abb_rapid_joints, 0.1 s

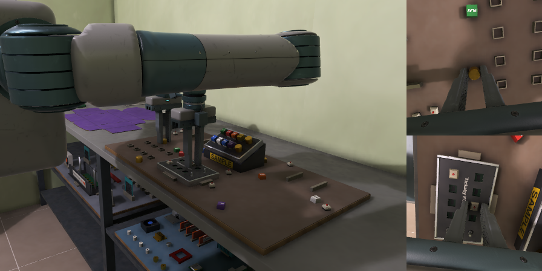R joints 93 16 -101 110 -92 80 3, 507 3 45, 0 0 -100, 100 0 0, 24. L joints 83 51 -89 107 84 -87 -33, 581 289 32, 0 0 -100, -100 0 0, 25. Torso joints 658. Base. Camera -46 -742 397, 60 75 -28, 79 -61 3
T_ROB_R: MoveAbsJ [92.6,16.4,-100.7,110.2,-91.6,79.8,3.5], vmax, fine, tool0;
T_ROB_R: g_MoveTo 24.2;
T_ROB_L: MoveAbsJ [82.6,50.7,-89.2,107.2,83.8,-86.8,-33.5], vmax, fine, tool0;
T_ROB_L: g_MoveTo 24.6;
Set_torso [658.1];
Set_base [0.0,0.0,0.0];

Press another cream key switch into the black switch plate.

T_ROB_R: g_MoveTo 29.6;
T_ROB_L: MoveAbsJ [82.6,50.6,-89.1,107.1,83.9,-86.9,-33.5], vmax, fine, tool0;
Set_base [0.0,0.1,0.0];
